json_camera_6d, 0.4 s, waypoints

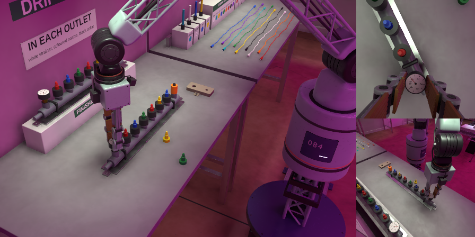R -213 70 1262, -4 81 59, 49 53 -69, 40. Base. Camera 919, 4 -81 -59
{"arm": {"position": [-0.213, 0.070, 1.262], "rotation": [0.871, -0.259, 0.417, 0.489, 0.531, -0.692], "gripper": 0.040}, "base": [0.000, 0.000, 0.000]}

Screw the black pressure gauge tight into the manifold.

{"arm": {"position": [-0.213, 0.069, 1.261], "rotation": [0.871, -0.260, 0.418, 0.490, 0.531, -0.691], "gripper": 0.052}, "base": [0.000, 0.000, 0.000]}
